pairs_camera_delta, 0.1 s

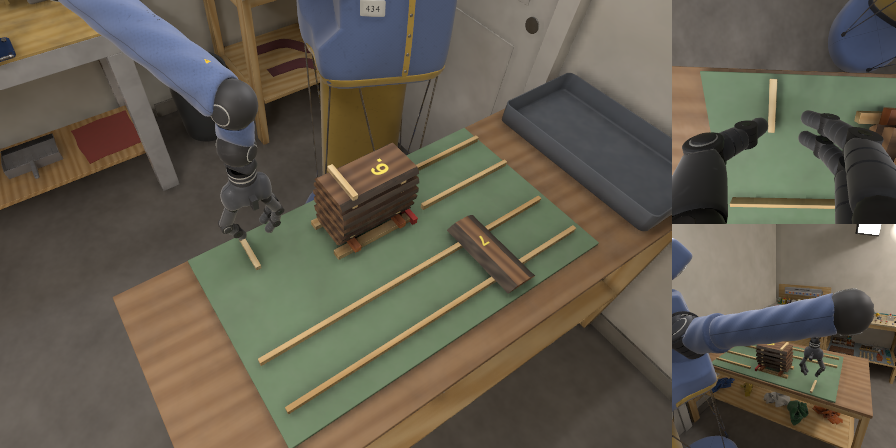R -195 7 1141, -1 59 81, 86 -41 31, 42, tips 0 -33 177, 15 31 178, -15 31 178. Base. Camera 1032, 1 -60 -80

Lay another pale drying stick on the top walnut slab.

position x=-18 y=+21 z=+19 rotation rx=-0.5 ry=-0.2 rz=+0.2 grip=-1 thumb thumb_x=+0 thumb_y=+0 thumb_z=+0 index index_x=+0 index_y=-1 index_z=+0 middle middle_x=+0 middle_y=+0 middle_z=+0 | base forward=+0 left=+0 turn_left=+0.0
